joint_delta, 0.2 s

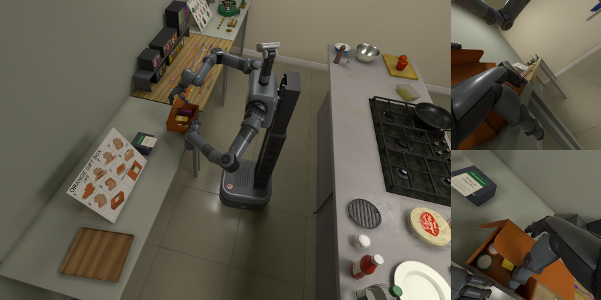R joints 84 40 -68 106 67 -93 86, 555 31 1061, -21 0 -98, 98 -7 -21, 96, tips 17 -14 121, 29 106 123, 6 107 125, -18 107 121. L joints 23 65 -45 111 139 -43 -88, 430 71 864, 2 -60 -80, -2 80 -60, 96, tips 17 13 122, 29 -102 125, 6 -107 125, -18 -107 121. Torso joints 659. Base. Camera 181 1247 2161, 2 -62 -78, -99 -13 7

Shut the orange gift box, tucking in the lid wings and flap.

R516499516493517482498500t500501500i500500501m500500500r500500500 L478524523514517484487500t500500500i501496499m500500500r500500500 B500500500
